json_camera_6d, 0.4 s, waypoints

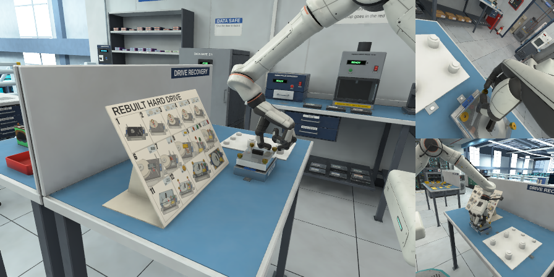R 245 47 914, -2 95 30, 99 6 -11, 7, tips 26 46 154, 25 87 156, 9 63 94, -14 60 83, -31 58 75. Base. Camera 369, 4 -95 -31
{"arm": {"position": [0.245, 0.047, 0.914], "rotation": [0.120, -0.295, 0.948, 0.993, 0.057, -0.108], "gripper": 0.007, "thumb": [0.026, 0.046, 0.154], "index": [0.025, 0.087, 0.156], "middle": [0.009, 0.063, 0.094], "ring": [-0.014, 0.060, 0.083], "little": [-0.031, 0.058, 0.075]}, "base": [0.000, 0.000, 0.000]}

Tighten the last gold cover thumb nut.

{"arm": {"position": [0.247, 0.045, 0.915], "rotation": [-0.646, -0.265, 0.716, 0.763, -0.201, 0.615], "gripper": 0.008, "thumb": [0.024, 0.046, 0.154], "index": [0.025, 0.088, 0.156], "middle": [0.009, 0.062, 0.104], "ring": [-0.014, 0.057, 0.093], "little": [-0.031, 0.056, 0.081]}, "base": [0.000, 0.000, 0.000]}
